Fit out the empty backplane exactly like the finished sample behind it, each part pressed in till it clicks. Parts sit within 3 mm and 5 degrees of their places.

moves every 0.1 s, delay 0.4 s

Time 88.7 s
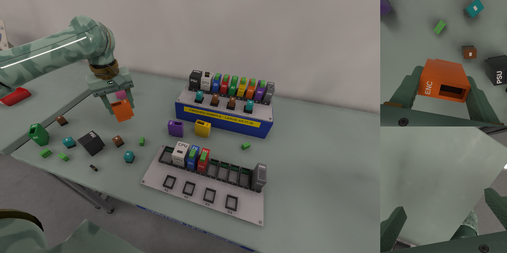C547 R644561274500600500539500408110e633527206 L446584351500600501413500450056e387542307 E522547

L551496475500488499500
L550496476500488500500
L551496476499489500500
L551496476499489499500
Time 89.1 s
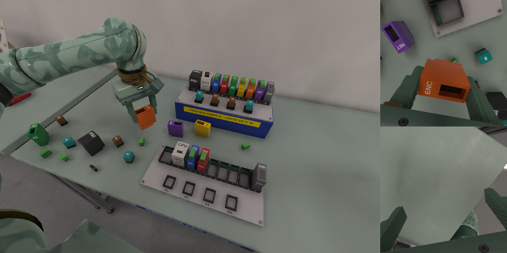C547 R644561273500600500539500408110e633527206 L467583341500600501423500436056e398541317 E522547

L550496476500488499500
L550496476500488499500
L551496476500488499500
L551498477500488499500
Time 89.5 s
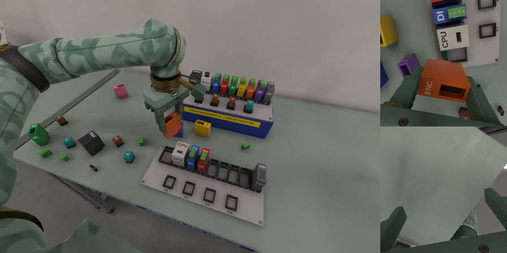C547 R644561273500600500539500408110e633527206 L489582331499600500435499424056e415537326 E522547

L550503477500489499500
L548509477500489499500
L544520479500490499500
L538530482500491499500
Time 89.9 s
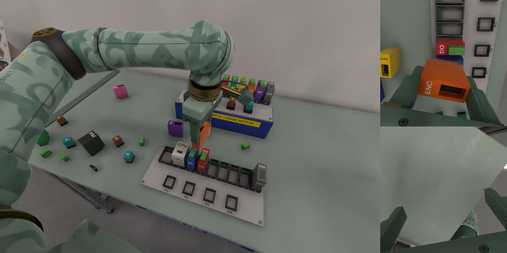C547 R644561273500600500539500408110e633527206 L510580321499600500450500413056e436531330 E522547

L525539488500494499500e526530496
L513542494500497499500
L505532498
L501518499
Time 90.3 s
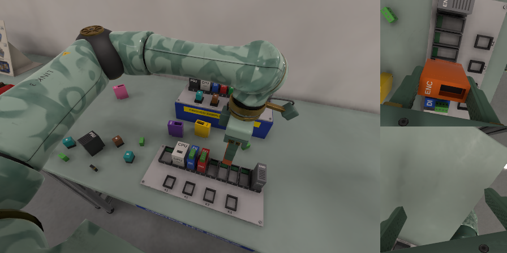C547 R644561274500600500539500408110e633527206 L530587312499600500464500407056e458530329 E522547

L499508500
hold
hold
hold
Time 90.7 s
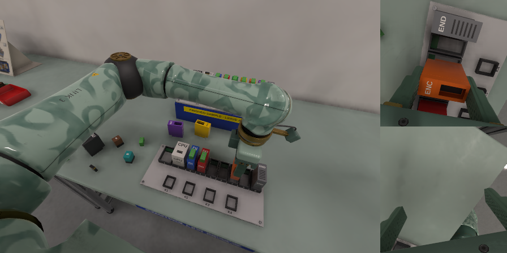C547 R644561273500600500539500408110e633527206 L535601309500600500468500405056e466541328 E522547

L500501500
L500503500
L500506500
L499508499500499499500
L499510499
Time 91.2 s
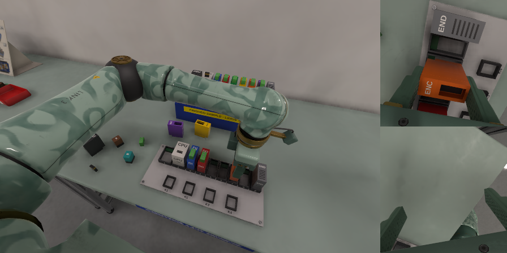C547 R644561273500600500539500408110e633527206 L535602309500600500468500405056e465543328 E522547

L500511500
L500512500
L500511500
L500510500
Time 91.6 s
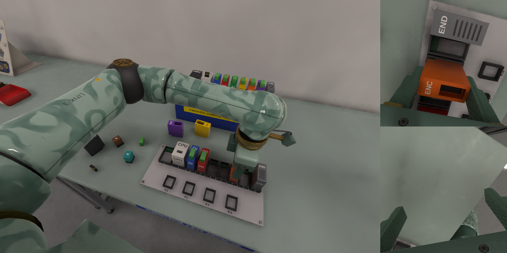C547 R644561273500600500539500408110e633527206 L535605309500600500469500405056e465545328 E522547

hold
hold
L500502500
L500498500
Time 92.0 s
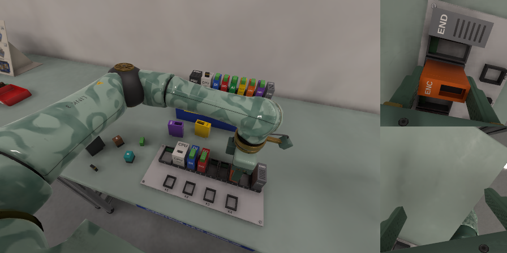C546 R644561274500600500539500408110e633527206 L535608310501600500469500405056e465547328 E522547

L500497500
hold
hold
L500497500500500500512
hold
